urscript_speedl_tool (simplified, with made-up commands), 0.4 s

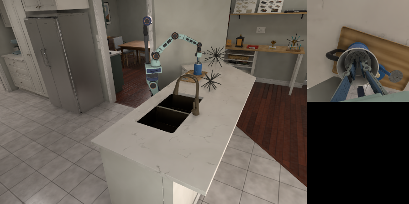R 595 798 2659, 0 100 1, 0 1 -100, 15. Base. Camera 1852, -2 45 89, 100 5 0

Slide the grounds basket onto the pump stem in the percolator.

speedl(in_tool([0.000, 0.000, 0.002, 0.00, 0.00, 0.00]), a=5)
rq_move(199)
set_base([0.000, 0.000, 0.000])
